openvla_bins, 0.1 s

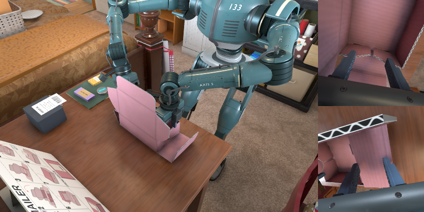R -112 -18 949, 21 90 39, -68 -16 72, 47. L 33 86 859, -1 74 68, 67 -50 55, 59. Base. Camera 724, 0 -73 -68

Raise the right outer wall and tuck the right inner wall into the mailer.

127 132 130 129 114 147 102 128 128 128 128 128 128 138 128 128 128
